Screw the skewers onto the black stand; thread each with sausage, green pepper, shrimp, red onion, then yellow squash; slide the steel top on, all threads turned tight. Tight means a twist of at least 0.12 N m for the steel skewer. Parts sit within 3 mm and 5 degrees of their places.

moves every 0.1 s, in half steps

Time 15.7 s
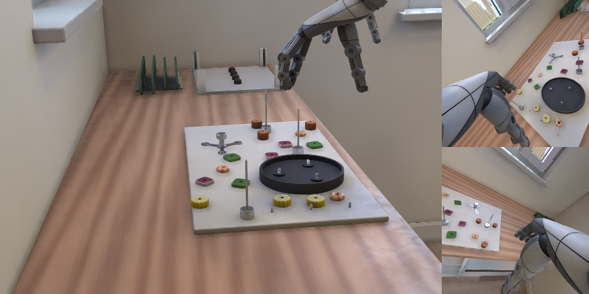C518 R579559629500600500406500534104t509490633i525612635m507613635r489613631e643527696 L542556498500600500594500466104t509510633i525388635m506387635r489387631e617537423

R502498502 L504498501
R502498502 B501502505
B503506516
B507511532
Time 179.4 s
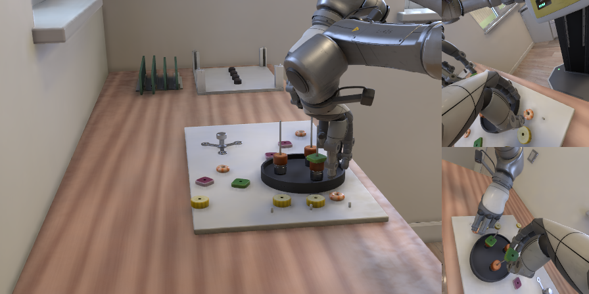C518 R543577546500600500426500433028t515527634i526571635m507572635r489544566e584516650 L550599509500600501459501409036t514475634i526423635m507423635r489457571e590533420

Le493504507
hold
hold
R502500500 L502500500
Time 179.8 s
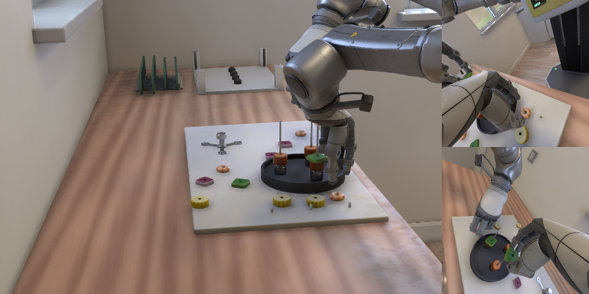C518 R543577547500600500426500433028t515527634i526571635m507572635r489544566e584515650 L550600509500600500457500410036t514475634i526423635m507423635r489457571e590533421

hold
R502500500t501507498i499496499m500497499r500500499
R504508499t501512497i499494499m499495498r500501498
R504516497t501513497m499494498r500501497
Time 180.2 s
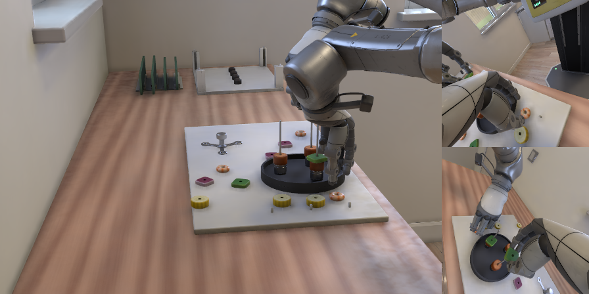C518 R543578546500600500426500433027t515528634i526571635m507571635r489545565e584516650 L550601509500600500457500410036t514475634i526423635m507423635r489457571e590533421

R502518498t501512497r500501497
R502516498t501512497i499494498r500501497
R502516500t501512497
R502514500t501512497r500501498
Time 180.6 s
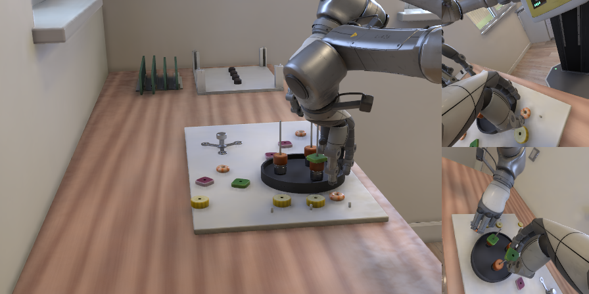C518 R543581546500600500426500433026t515528634i526571635m506570635r489546561e583518650 L550601509500600500457500410036t514475634i526423635m507423635r489457571e590533421

Rt501512498
R502508502500500498500t501512498
Rt501512498 L500500500
Rt501512497i499495499
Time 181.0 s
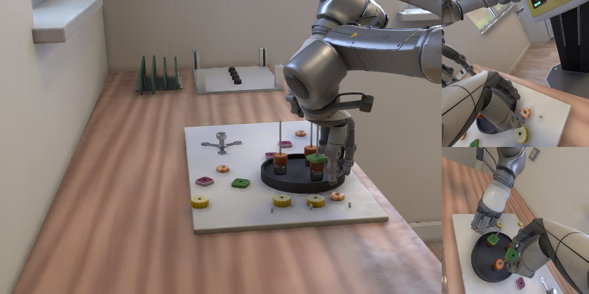C518 R543581546500600500426500433026t515528634i526571635m506570635r489547560e583519650 L550601509500600500457500410036t514475634i526423635m507423635r489457571e589533421

Rt500509498i499496499m500497499
R502502500t500503500i500499500m500499500
R502500500t500499500i500501500m500501500
R502500500
R502500502t500499500i500501500m500501500
Ri500501500m500501500
Rt500498500i500503500m500504500
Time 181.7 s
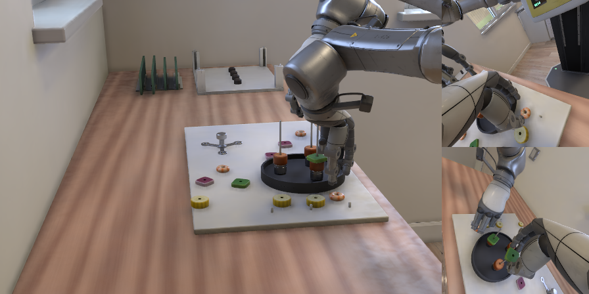C518 R543581546500600500426500433030t514526634i526572635m506572635r489547560e583519650 L550601509500600500457500410036t514475634i526423635m507423635r489457571e589533421

Rt500497500i500504500
Rt500498500i500503500
Rm500502500r500498504
R502496500t500501500i500501500r500497507
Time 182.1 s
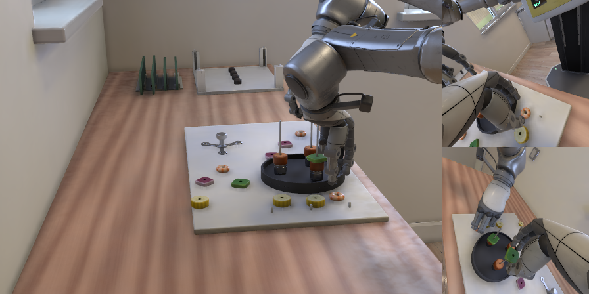C518 R543581546500600500426500433036t514523634i526576635m506576635r489546561e583519650 L550601509500600500457500410036t514475634i526423635m507423635r489457571e590533421

R504492499500500498500r500497507
R504486501r500499506
R502482502499500496500r500500504
R502484502499500496500r500500503e506482501
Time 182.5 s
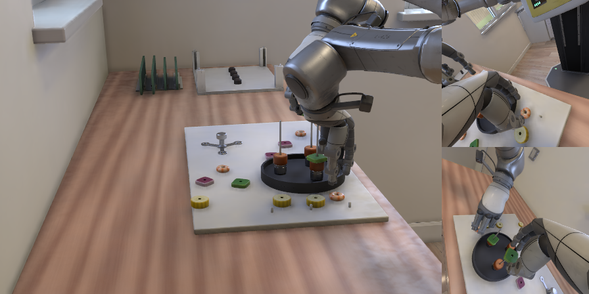C518 R543579546502600500426501433036t514524634i526577635m506577635r489543569e583517650 L550601509500600500457500410036t514475634i526423635m507423635r489457571e590533421

R504488501e504488497
R504494501500500498500
hold
Rt500502500i500499500m500499500
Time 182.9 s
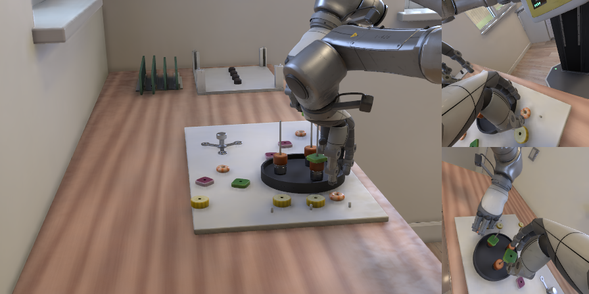C518 R544578547504600499426502433036t514524634i526577635m506577635r489543571e584516650 L550601509500600500457500410036t514475634i526423635m507423635r489457571e590534421

R502500500t501506500i500496500m500496500
Rt501509500i500492500m500492500
Rt502511500i500490500m500490500
Rt502510500i500489500m500489500
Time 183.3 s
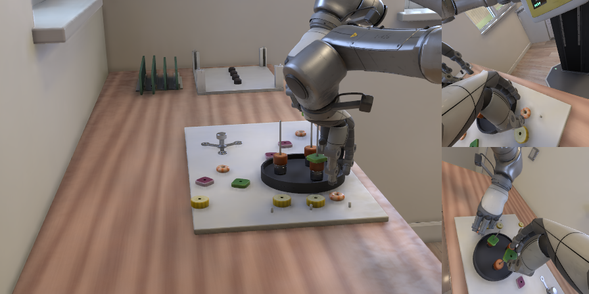C518 R544578546504600499426502433021t516533634i526570635m506569635r489543571e584516650 L550601509500600500457500410036t514475634i526423635m507423635r489457571e590534421

Rt500503499i500499500m500499500
Rt500504499i500498500m500499500r500501498
Rt500501500i500498500m500499500r500500501
Rt500499500i500499500m500499500r500500501
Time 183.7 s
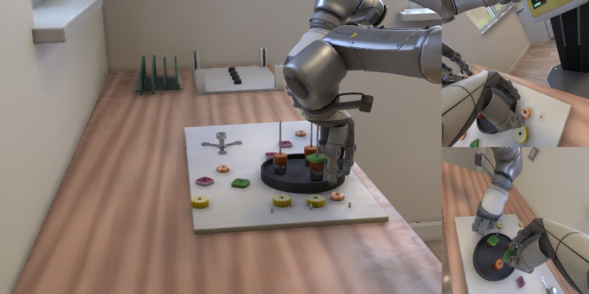C518 R544578546504600499426502433010t517539634i526564635m506565635r489544571e584516650 L550601509500600500457500410036t514475634i526423635m507423635r489457571e590534421

Rt500502499i499498499m500498499r500500499
Rt500501500i500498500m500498500r500500501
Rt500501500i500499500m501500500r501500500
Rt500501500i500499500m500499500r500500499
Rt500499500i500499500m500500501r500500501
Ri500500501m500500501r499500500
Rt500502500i500499500m500499500r500500499
Rr500500497
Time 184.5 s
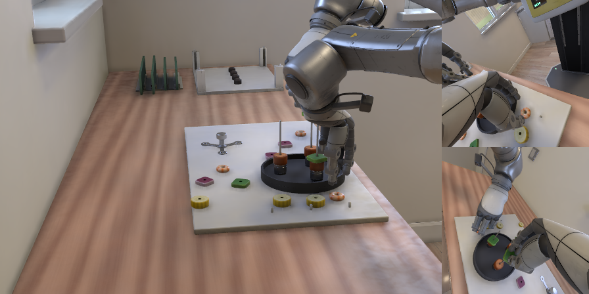C518 R544578546504600499426502433008t517539634i526562636m507563636r489544571e584516650 L550601509500600500457500410036t514475634i526423635m507423635r489457571e590534421

Rt500500501m500498500r500500501
R502500500t499500500i500498500m500498500r500500501
R502512500t500499500i500500501m500499500r500500502
R502526500i500501500
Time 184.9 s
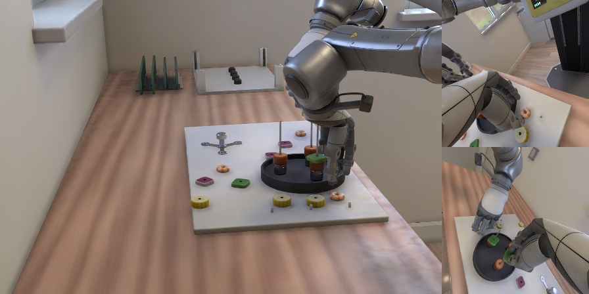C518 R543579546504600499426502433004t517540634i525560635m507561635r489543571e584516650 L550601509500600500457500410036t514475634i526423635m507423635r489457571e590534421

R502540502t500499500
R502554502t500499501m500502501
R502560502
R502558502t500502499i500499500m500500501r500500498
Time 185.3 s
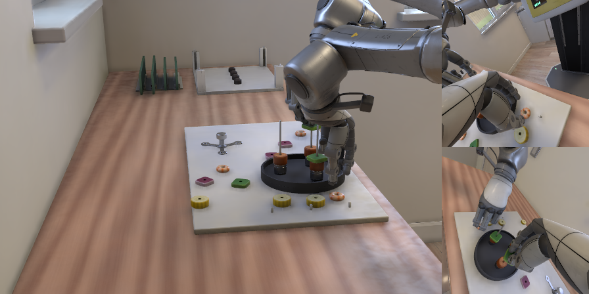C518 R543587546503600499426502433003t517540634i525560634m506560634r489543571e582522650 L550601509500600500457500410036t514475634i526423635m507423635r489457571e589534421

R504554501t500502499r500500497
R504546501r500500497
R502530502r500500497
R502516502
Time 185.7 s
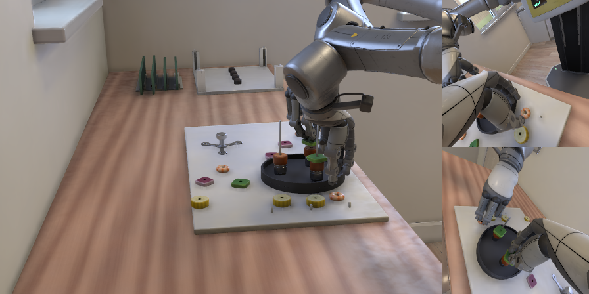C518 R544594546504600499426502433000t517542633i525558634m506558634r489543568e580527650 L550601509500600500457500410036t514475634i526423635m507423635r489457571e589534421

hold
Rm500502501r500501499
R502510502
R502514502
R502520502e495508497
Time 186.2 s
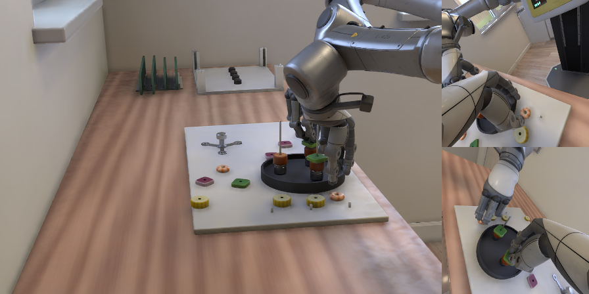C518 R544595546503600499426502433000t517542633i525558634m506558634r489544566e580528650 L550601509500600500457500410036t514475634i526423635m507423635r489457571e589534421

R502522502
R502520502
R502518502
hold
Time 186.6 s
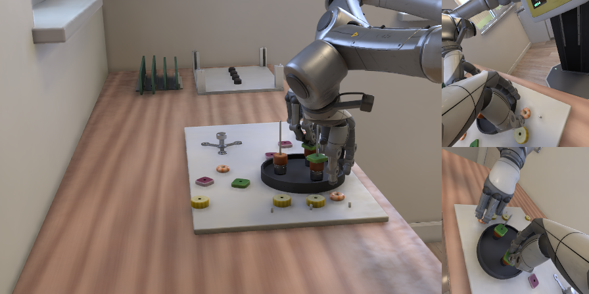C518 R544596546503600499426501433000t517542633i525558634m506558633r489544566e580528650 L550601509500600500457500410036t514475634i526423635m507423635r489457571e589534421

hold
R502508502
R502500502t499498501i501504501m500504501r500500502
R502494502t499493501i501508501m501509501r500499504
R502486502t498488501i501513501m501513501r500499505
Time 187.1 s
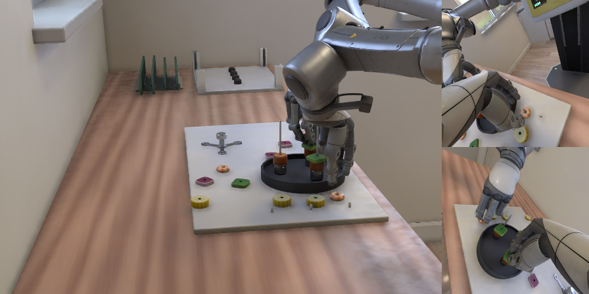C518 R543596546504600499426502433005t517540634i525561635m506561634r489544568e580528650 L550601509500600500457500410036t514475634i526423635m507423635r489457571e589534421

R504474501t498486501i500515501m500514501
R502460500t500498501i500502501m500501501
R497438496t500499500i500500501m500500501
R488420492500496502500t500499500i500501500m500501500
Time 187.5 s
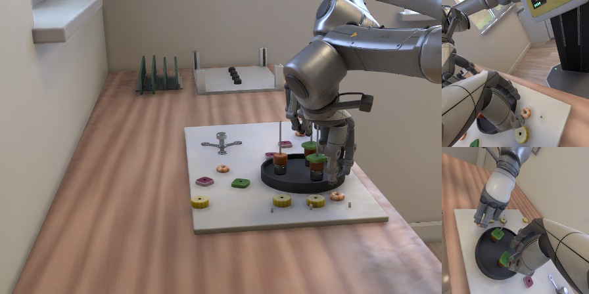C518 R543588546504600499426502433022t515531635i526570636m507570636r489543571e582522650 L550601509500600500457500410036t514475634i526423635m507423635r489457571e590533421

R471418486500490502500t499493500i500507500m500508500
R450428476500482502500t499492500i500508500m500508500e490458463
R432452465500476502500i500505500e476476452
R422480459500472502500e464496442
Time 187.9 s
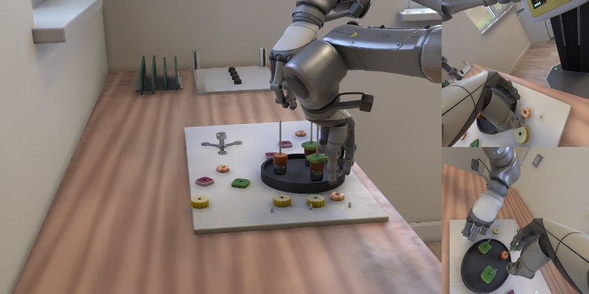C518 R533574542503600500434502425038t514524634i526578636m507578636r489543571e580514644 L550601509500600500457500410036t514475634i526423635m507423635r489457571e589533421

R416514458500470502500m500501500
R418540460499470504500
R425564464499472504500
R434578469499476504500
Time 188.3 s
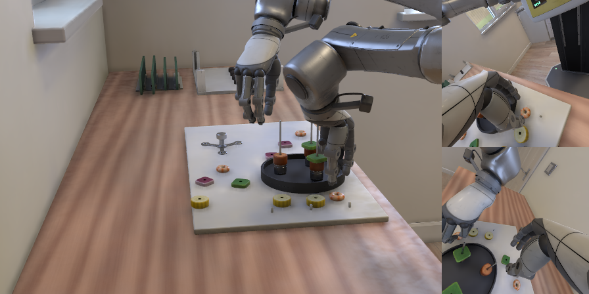C518 R516580533502600500452501412039t514523634i526578636m507579636r489543571e571521632 L550601509500600500457500410036t514475634i526423635m507423635r489457571e589533421

R448588476501482504500
R460588482501486504500e473560457
R478570490498492502500
R493548497498496502500
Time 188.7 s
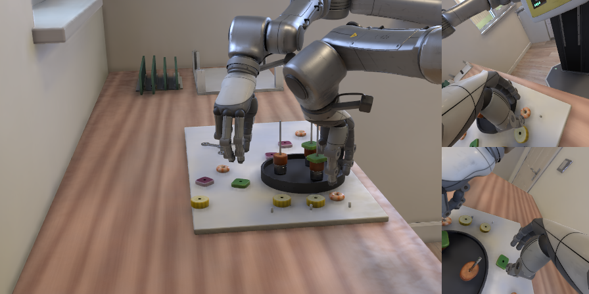C518 R507597528501600500462501408039t514523634i526578636m507579636r489543571e565532623 L550601508500600500457500410036t514475634i526423635m507423635r489457571e590533421

R500526502
R502510502
hold
hold
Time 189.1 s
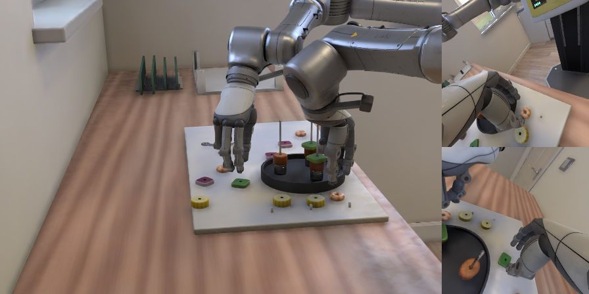C518 R506601529500600500462500407039t514523634i526578636m507579636r489543571e565535623 L550601509500600500457500410036t514475634i526423635m507423635r489457571e590533421

R502508500
R502518502500502500500
R504532501
R504538501
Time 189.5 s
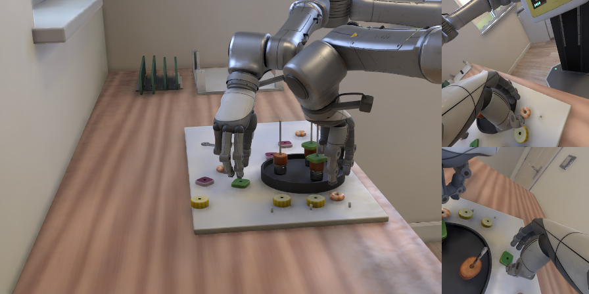C518 R506605529500600500462500408039t514523634i526578636m507579636r489543571e565537623 L550601509500600500457500410036t514475634i526423635m507423635r489457571e590533421

R504536499
R502524500t500503500i500497500m500498500
R502512502500502500500t501506500i500494500m500494500
Ri500494500
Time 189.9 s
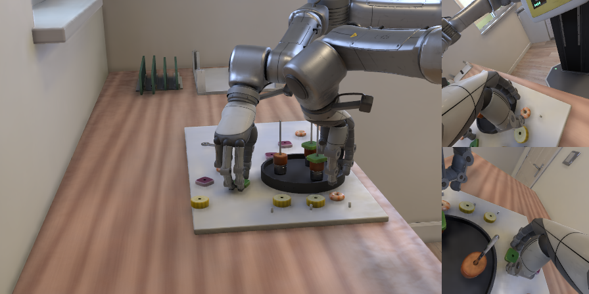C518 R506610528500600500461500408035t514525634i526576636m507577636r489543571e564540623 L550601509500600500457500410036t514475634i526423635m507423635r489457571e590533421

Rt501505500i500493500m500494500
Rt500500499i500493500m500494500
Rt500503499i500497499m500498499
Rt501506499i499498499r500500498
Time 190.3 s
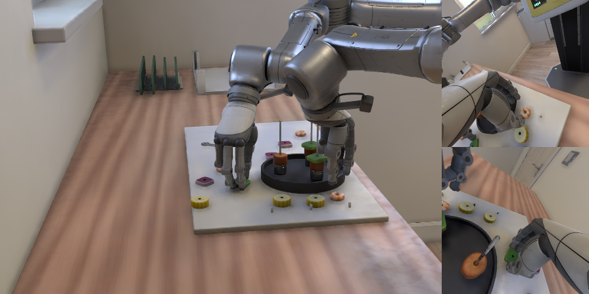C518 R506610528500600500461500408029t515526634i526571636m507571636r489543571e564540623 L550601508500600500457500410036t514475634i526423635m507423635r489457571e590533421

Rr500500497
Ri499498499m500498499r500500497
Rr500500497
hold
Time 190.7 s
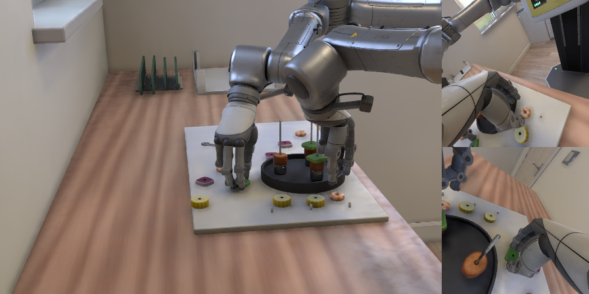C518 R507610528500600500461500408028t515528634i525572635m507572635r489544567e564540623 L550601509500600500457500410036t514475634i526423635m507423635r489457571e590533421

R502498500
R502486502r500501498
R502468502
R507440503e504464501
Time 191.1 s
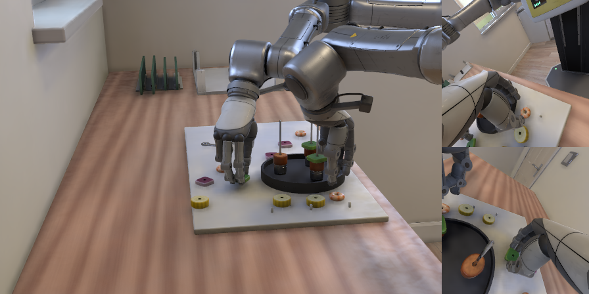C518 R506607529501600500461500408028t515528634i525572635m507572635r489544565e565539623 L550601509500600500457500410036t514475634i526423635m507423635r489457571e590533421

R513418503500502500500
R526406509500506500500
R535404513500508500500
R546408517500510500500
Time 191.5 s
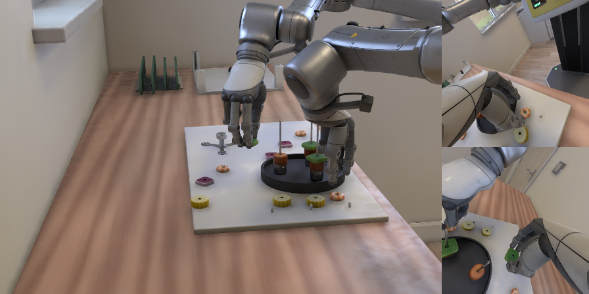C518 R512587530500600500457500410028t515528634i525572635m507572635r489545565e568527627 L550601509500600500457500410036t514475634i526423635m507423635r489457571e590533421

R555416519500512500500e530440535
R558438523500514500500e529448533
R555460521502514500500e525468532
R547486519502510498500e517488525
